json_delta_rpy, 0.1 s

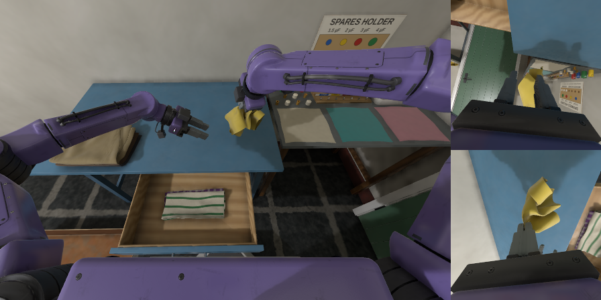R 564 -61 1082, 51 12 -85, -82 -20 -53, 2. L 532 78 981, 1 -82 -57, 100 1 0, 35. Base. Head 0 55. Camera 123 0 1444, 57 0 -82, 0 -100 0

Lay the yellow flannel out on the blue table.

{"right": {"position": {"x": 1.4, "y": 0.8, "z": 0.5}, "rotation": {"roll": -0.5, "pitch": 0.0, "yaw": 2.8}}, "left": {"position": {"x": 1.3, "y": -2.0, "z": 0.3}, "rotation": {"roll": -1.0, "pitch": 0.0, "yaw": 0.0}, "grip": 0.34}}
